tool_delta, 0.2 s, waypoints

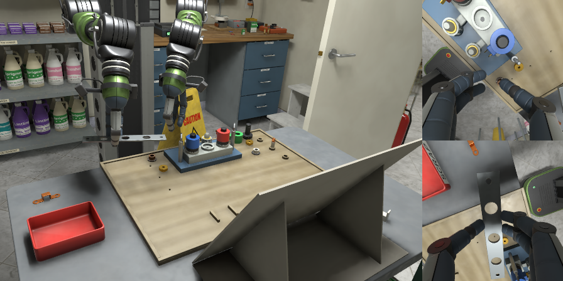R -203 384 745, -9 100 3, -26 -6 96, 22, tips 0 -20 144, 12 20 146, -12 19 147. L -75 401 879, 0 100 -1, -25 -1 -97, 20, tips 0 19 145, 12 -18 147, -12 -18 147. Base. Camera 523, 3 45 89, 100 -7 0

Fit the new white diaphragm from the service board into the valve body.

R500500499500500500485t500522490i500483494m500480492 L554471489501500499501t500500501i500500500m500500500 B500500500
